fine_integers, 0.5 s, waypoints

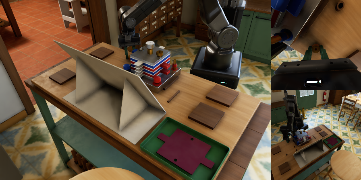R 283 -433 43, 0 0 -100, 47 -88 0, 27. Base. Camera 1228 34 645, -71 -34 -62, -39 92 -6
28287,-43297,4252,-30431,-7628,-6,2700,0,0,0

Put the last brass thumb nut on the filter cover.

30047,-41421,12046,-28899,-12220,-14,25,-10,-10,-1
